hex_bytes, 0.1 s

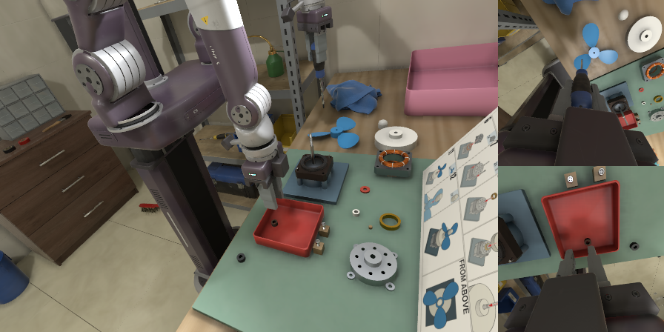R -43 407 436, 1 100 0, -47 0 -88, 24. L 143 240 808, 0 100 0, 41 0 -91, 29. Base. Camera 497, -14 57 81, 97 24 0

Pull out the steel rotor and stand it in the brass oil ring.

83F72974C800800800BF6800800800800800800FEC800800800
